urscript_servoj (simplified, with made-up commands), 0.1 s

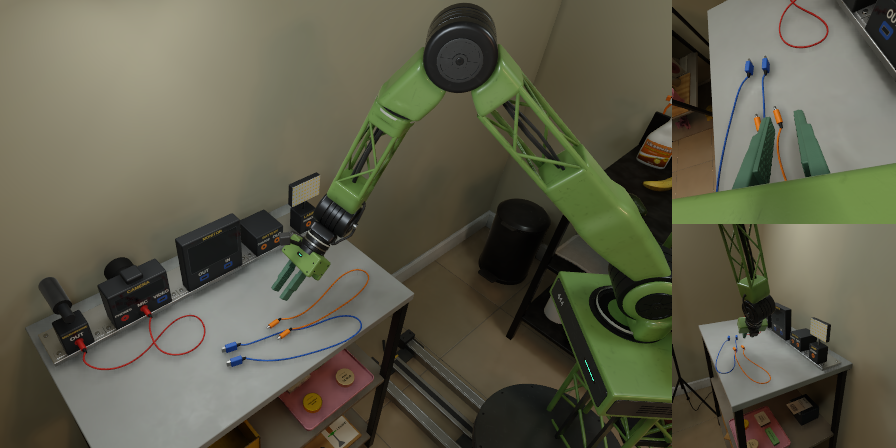R joints 10 45 117 109 36 30, 884 -15 71, 52 47 -71, 62 -78 -6, 26. Torso joints 671. Base. Camera 798 797 1000, -3 -76 -65, -100 -2 7
servoj([0.1813, 0.7876, 2.0357, 1.8943, 0.6262, 0.5179])
rq_move(191)
set_torso([0.671])
set_base([0.000, 0.000, 0.0000])

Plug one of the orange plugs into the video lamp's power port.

servoj([0.2355, 0.8276, 2.1001, 1.9426, 0.8299, 0.2653])
set_base([0.000, 0.000, 0.0002])
